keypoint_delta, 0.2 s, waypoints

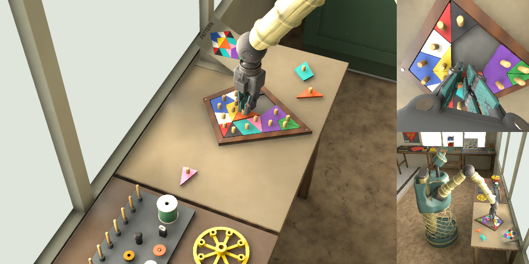R 130 1240 1238, -1 100 0, 78 1 -63, 11. Base. Camera 1281, -1 74 67, 100 2 0

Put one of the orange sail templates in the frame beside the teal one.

R497503498504501498497501503 B500500500
